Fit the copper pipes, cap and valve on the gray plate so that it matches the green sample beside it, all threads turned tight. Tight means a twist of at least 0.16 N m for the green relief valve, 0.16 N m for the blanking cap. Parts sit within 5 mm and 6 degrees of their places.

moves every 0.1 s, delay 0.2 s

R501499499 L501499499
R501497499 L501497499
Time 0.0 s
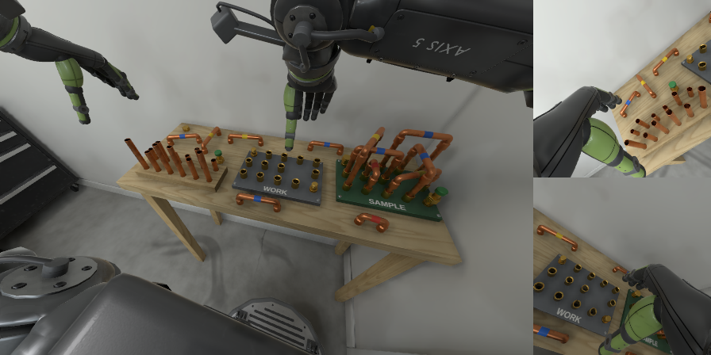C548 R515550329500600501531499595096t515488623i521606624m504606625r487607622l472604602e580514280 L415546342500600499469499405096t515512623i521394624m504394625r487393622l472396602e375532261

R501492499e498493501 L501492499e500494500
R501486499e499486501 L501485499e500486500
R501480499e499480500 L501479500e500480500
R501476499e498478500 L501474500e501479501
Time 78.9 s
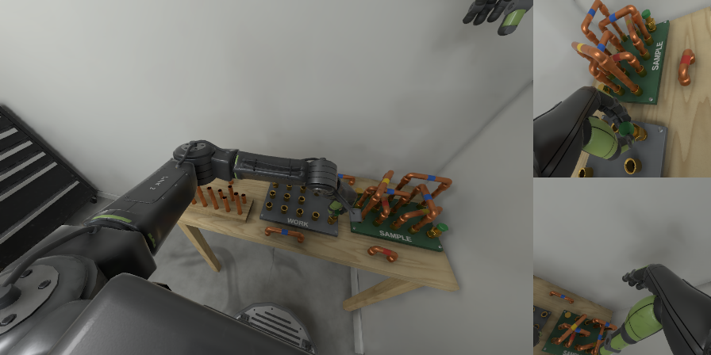C548 R584509339500600500534500594096t515488623i521606624m504606625r487607622l472604602e600506260 L555624324498600500406498465016t516469624i524438625m506439625r491460560l479460554e457573326

L498499499500536500500
L499499499499535500500
L499499499499537500500i498516494r499499499l500499499
L498498499500541500500
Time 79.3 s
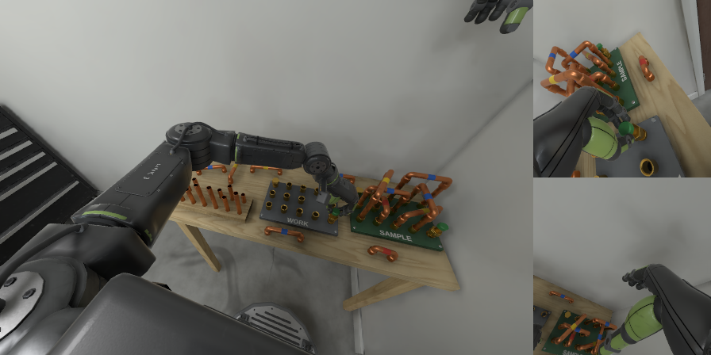C548 R584508339500600500534500594096t515488623i521606624m504606625r487607622l472604602e599506260 L554623324499600500403499526016t516469624i523437625m505439625r491459558l479459552e458564328

L498498499500545499500
L499499499500549500500t501473489r500499499e547501486
L498499499501552500500
L498499499501548500500
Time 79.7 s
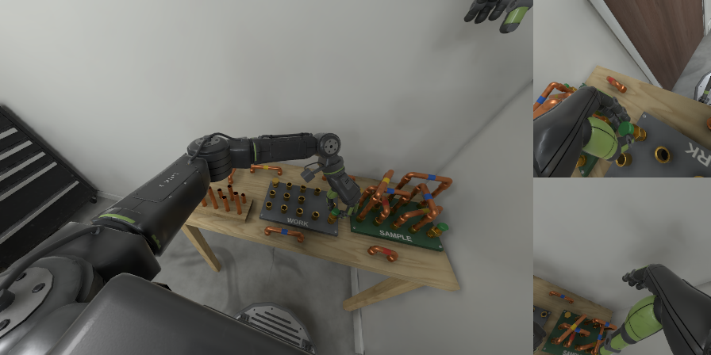C548 R584509339500600500534500594096t515488623i521606624m504606625r487607622l472604602e599506260 L555624324499600499440500580016t516469624i523437625m505439625r490458557l478459551e472569324

L498499499500542500500
L498498499500536500500
L498498499501522500500
hold
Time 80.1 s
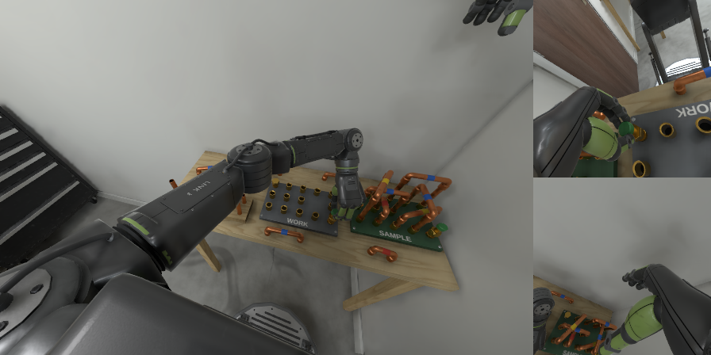C548 R584509339500600500534500594096t515488623i521606624m504606625r487607622l472604602e599506260 L555624324500600499501501600016t516469624i523437625m505439625r490458556l478459551e495566313

L497498499t499472489m501513494r500499499
hold
Lt499476491i499513496m500512495
hold
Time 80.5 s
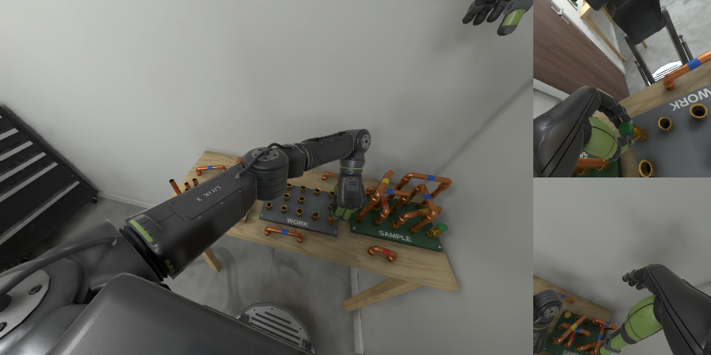C548 R584509339500600500534500594096t515488623i521606624m504606625r487607622l472604602e599506260 L555624324500600499508501600016t516469624i523438625m506439625r490457556l478459551e498566311

hold
L496498499m500513494
L495498499
L495498500t501474490i497513495
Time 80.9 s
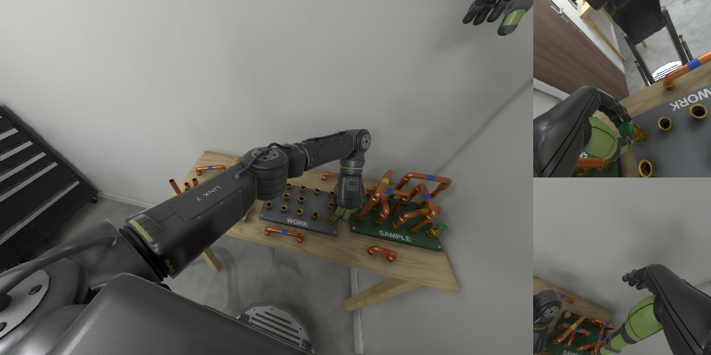C548 R584509339500600500534500594096t515488623i521606624m504606625r487607622l472604602e599506260 L555624324500600500507500600016t515469624i524438625m506439625r490457556l478459551e498566311

L495498500t503471488i497514495m499515493
hold
hold
L497499498500500500500
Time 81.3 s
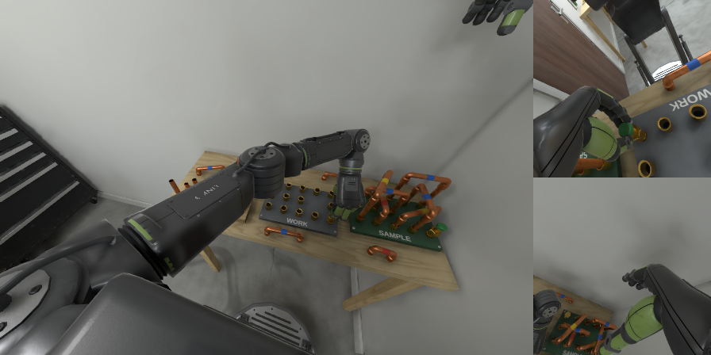C548 R584509339500600500534500594096t515488623i521606624m504606625r487607622l472604602e599506260 L554624324500600500507500600016t513470624i523439625m506438626r490457556l478459551e496566312

hold
L497498499
hold
L498499498
Lt505471489
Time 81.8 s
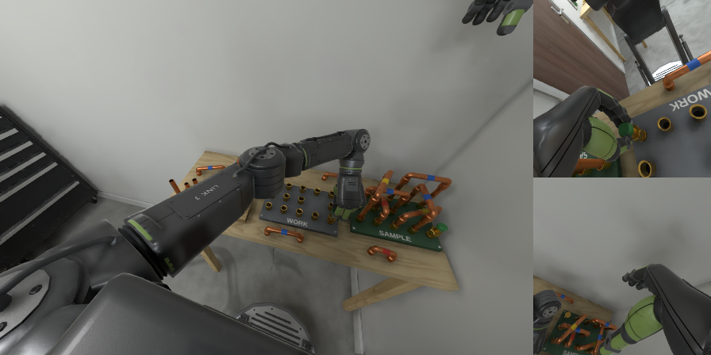C548 R584509339500600500534500594096t515488623i521606624m504606625r487607622l472604602e599506260 L554624324500600499507501600016t513470624i523439625m506438626r490457556l478459551e497566312

hold
hold
hold
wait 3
L496498499t505473490i498512495m499514494
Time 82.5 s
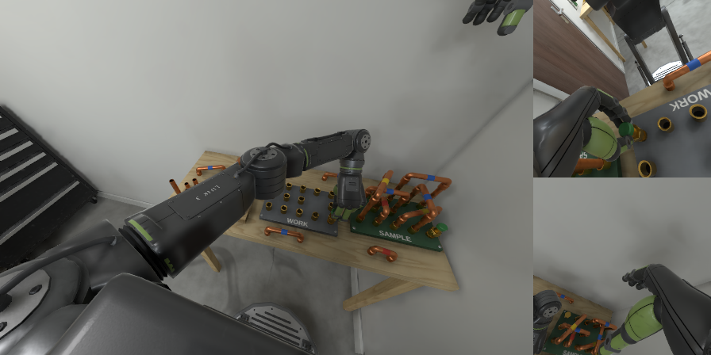C548 R584509339500600500534500594096t515488623i521606624m504606625r487607622l472604602e599506260 L554624324500600499507501600016t514470624i524439625m506439625r490457556l478459551e497566311

L495498500t502488496i499506498m500506497
L495498500500500501500t500501500i500499500m500499500
L495498500500497501500t500503500i500497500m500498500
L496498500501482500500t500504500i500496500m500496500
L496499500501465500500t501506500i500493500m500492500r500501502l500501502
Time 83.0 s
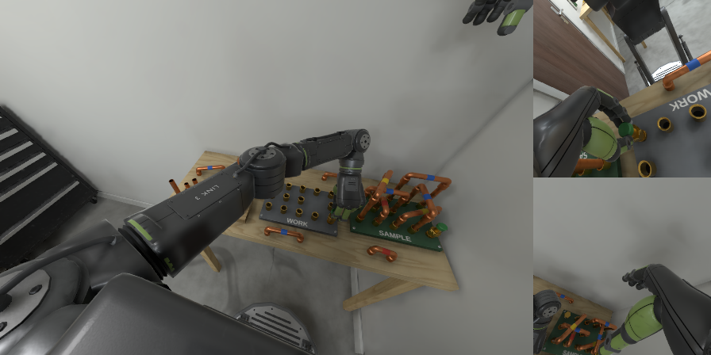C548 R584509339500600500534500594096t515488623i521606624m504606625r487607622l472604602e599506260 L554624324499600499507501600019t513472624i524437625m506437626r490457556l478459551e496566312

L496499500500455499500t501504500m500493499r500502506l500502505e445511528
L498498500500449499500t501502500r500501505l500501504e442508523
L499498498500447499500t501500500i500499500m500500499r500501503
L500498498500449499500m500501500r500502503l500500502
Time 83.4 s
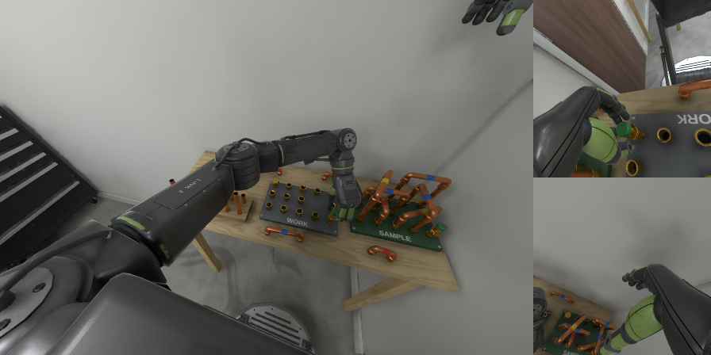C548 R584509339500600500534500594096t515488623i521606624m504606625r487607622l472604602e600506260 L553624325499600501456499590032t514477624i524431625m506429625r490459560l478460554e474570323

L500498499500453499500r500502504e464492509
L499498499500458499500r500501503
L499499499500461499500r500500502l501500502
L499499498499462499500r500499502l501501503e488505500
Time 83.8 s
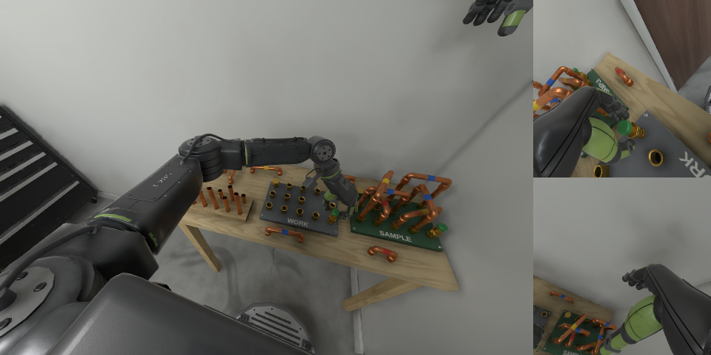C548 R584509339500600500534500594096t515488623i521606624m504606625r487607622l472604602e600506260 L554624324498600500410498544032t515477624i524430625m506430625r490461563l478460557e460569327

L499499498499461499500l500500502
L499500500500461499500l500500501e500510498
L500498500501459500500
L500498500501454500500
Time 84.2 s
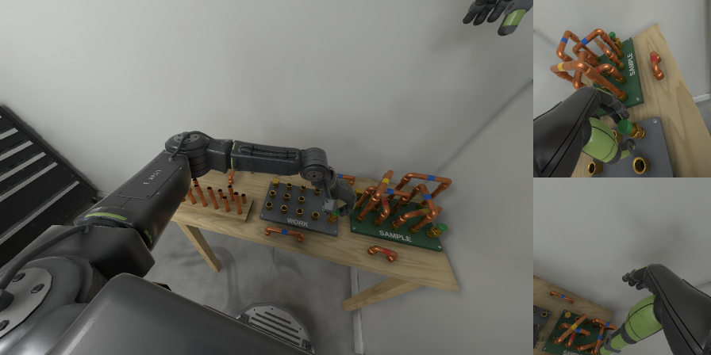C548 R584509339500600500534500594096t515488623i521606624m504606625r487607622l472604602e600506260 L553624324499600499401498487032t515477624i524430625m506430625r490460566l479461559e454568327

L500498500501450500500
L500499499500447500500
L499499499501454500500
L499499499501475500500e522503493
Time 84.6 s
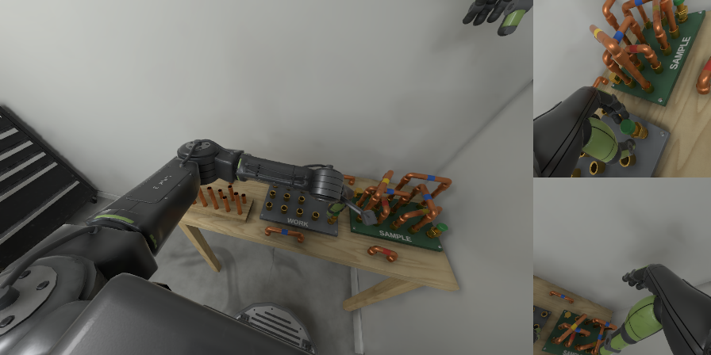C548 R584509339500600500534500594096t515488623i521606624m504606625r487607622l472604602e600506260 L554624324499600499431499428032t515477624i524430625m506430625r490460566l479461560e462573325

hold
hold
hold
hold
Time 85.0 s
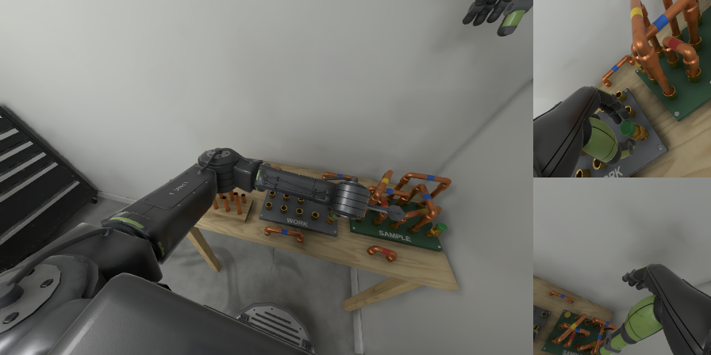C548 R584509339500600500534500594096t515488623i521606624m504606625r487607622l472604602e599506260 L554624324500600500467500406032t515477624i524430625m506430625r490460566l479461560e471576323

hold
L500500499
L501500500
hold
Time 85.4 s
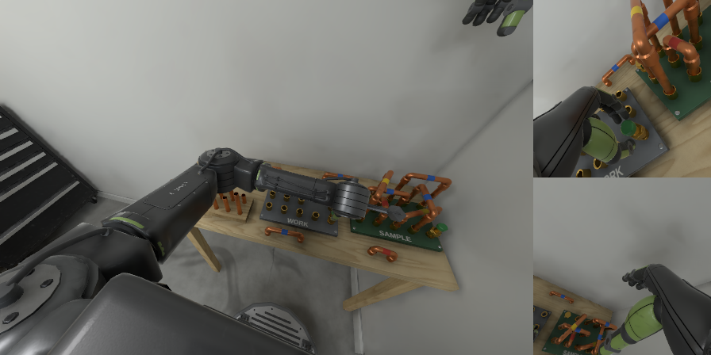C548 R584509339500600500534500594096t515488623i521606624m504606625r487607622l472604602e600506260 L554624324499600500467500406032t515477624i524430625m506430625r490460566l479461560e471576323

hold
L499498499t500499500i500502500m500502500
L500498498t500496500i500505500m500504500
Lm500504500
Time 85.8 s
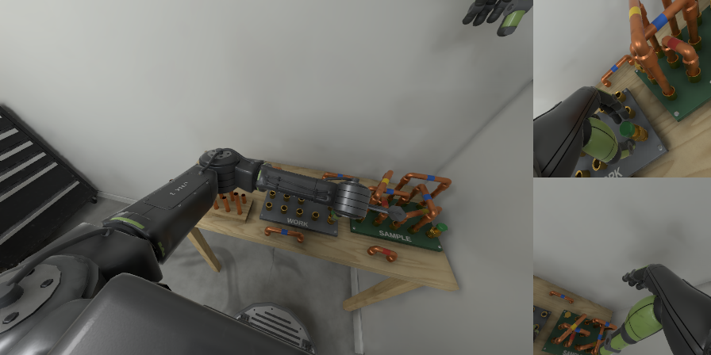C548 R584509339500600500534500594096t515488623i521606624m504606625r487607622l472604602e600506260 L554624325499600500467500406032t515477624i524430625m506430625r490460566l479461560e472576322

Lt500496500i500505500m500504500
Lt500497500i500505500m500504500
Lt500497500i500505500m500504500
Lt500501500i500499500m500504500
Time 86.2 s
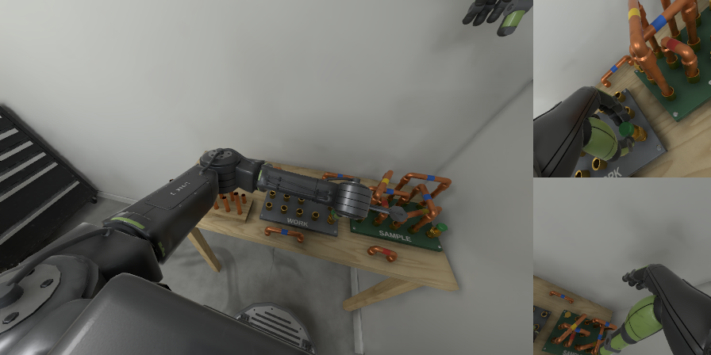C548 R584509339500600500534500594096t515488623i521606624m504606625r487607622l472604602e600506260 L555624324499600500467500406021t515472624i524436626m506435625r490460566l479461560e472576322

L499499499500503500500t500499500i500502499m501500500
L499499499500522500500t501488497i499508498m500504498r500500498l500500499
L499499499499543500500t502479493i498512496m499508496r500500497l501500497
L498499499499552500500t502477492i498512496m499511495e463488511
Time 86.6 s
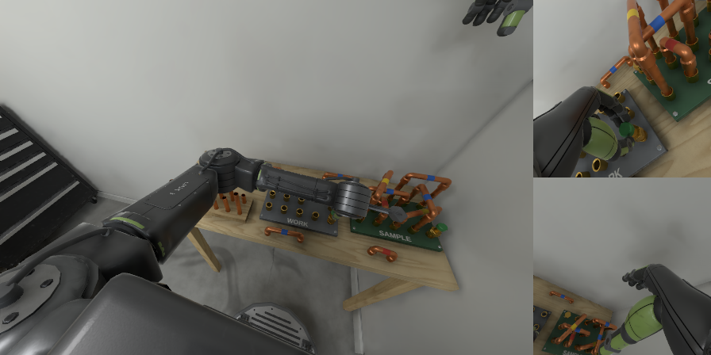C548 R584509339500600500534500594096t515488623i521606624m504606625r487607622l472604602e600506260 L555624324499600500461499408020t515472624i524437625m507437625r490460566l479461560e472576322

L498499499500552500500t502474490i498514495m499512494r500500497l501500497
L498499499500546499500t502473489i497516494m500514494r500500497e480481507
L499499499499541499500r500500497l500500498
L499499500499538500500r500500497l500500498
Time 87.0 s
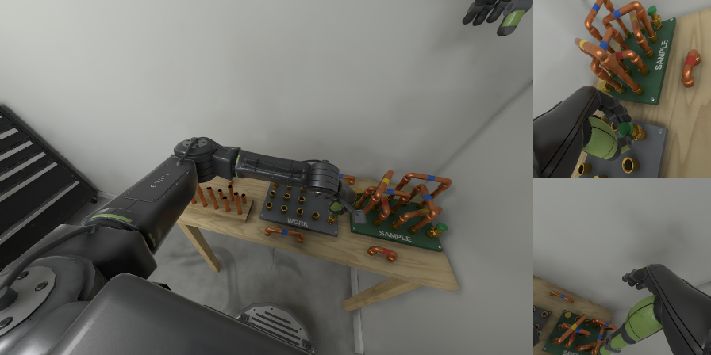C548 R584509339500600500534500594096t515488623i521606624m504606625r487607622l472604602e600506260 L555624324498600500409498459016t516469623i524438625m505438624r490460562l479461556e458571326

L499498500500537500500l500500498
L499498499500537499500m499513494r500499497l500499498
L499498499500538499500
L499499499500542500500e526508494
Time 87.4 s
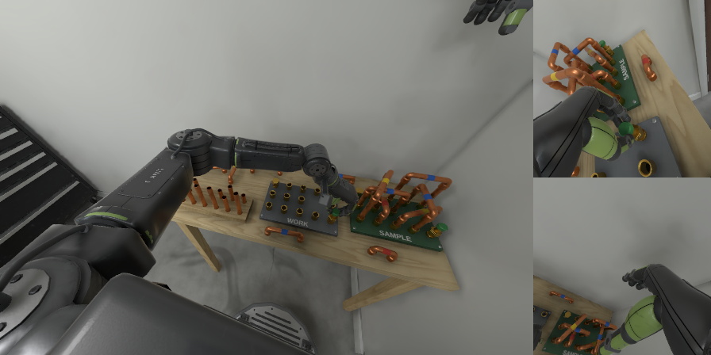C548 R584509339500600500534500594096t515488623i521606624m504606625r487607622l472604602e600506260 L555624324499600500402499522016t516469624i523438625m506438625r491460559l479460553e457568327

L499498499500545500500t500477491i498514495m500511495r499499498l500499498
L499498499500548500500t500480493i498513496m500510496
L499499499500551500500t500482494i499511496m500509496r499499499
L499498499500549500500t500481493i498512496r500498499l500499500
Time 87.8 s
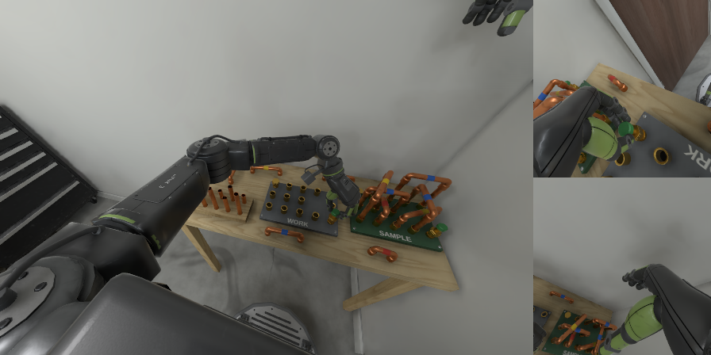C548 R584509339500600500534500594096t515488623i521606624m504606625r487607622l472604602e600506260 L555624324499600499430500571016t516469624i524438625m506438625r490459557l478459551e466570325

L499499499501543500500t500477492i498513496m500511496
L499499499501538500500t500474490i498515495m500512495
L498498499501525500500t501473489i498516494m500513494
L498498499501510500500i497515494
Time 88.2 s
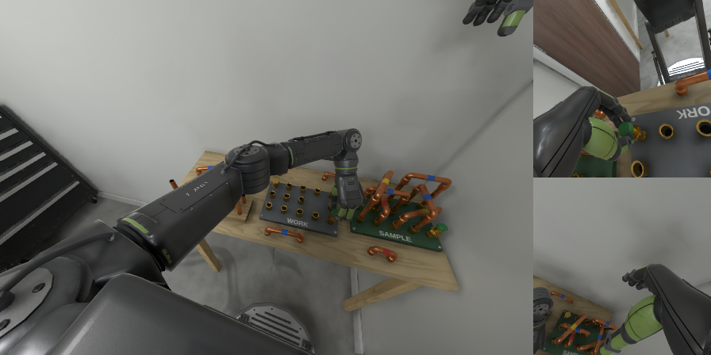C548 R584509339500600500534500594096t515488623i521606624m504606625r487607622l472604602e600506260 L555624324500600499491501600016t516469624i524438625m506438625r490457556l478458551e489568316

hold
hold
Lt500476491i498513495m499511495
Lt500490497i499505498m500505498
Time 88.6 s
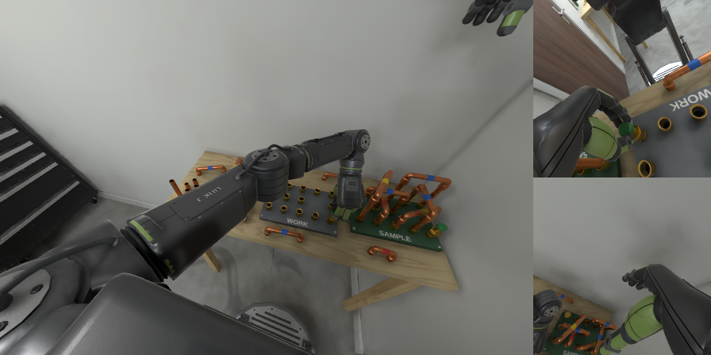C548 R584509339500600500534500594096t515488623i521606624m504606625r487607622l472604602e600506260 L555624324500600499507501600016t516469624i524439625m506438625r490457556l478458551e498566310

L498498498t500501500i500499500m500499500
Lt500503500i500497500m501497500
Lt500504500i500496500m500496500
Lt500505500i500493500m500494500r500502504l501502502
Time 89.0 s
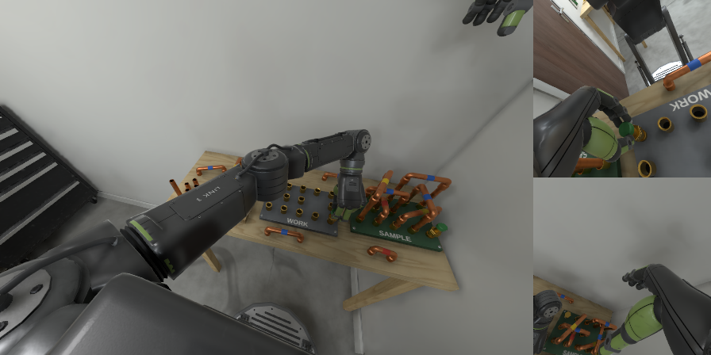C548 R584509339500600500534500594096t515488623i521606624m504606625r487607622l472604602e600506260 L555624324499600500507500600019t516471624i524437625m506437625r490457556l478458551e498566311

Lt499504500l500501503
Lt499502500i499497500r500502507l501502505
Ll500501504
Lr500500502
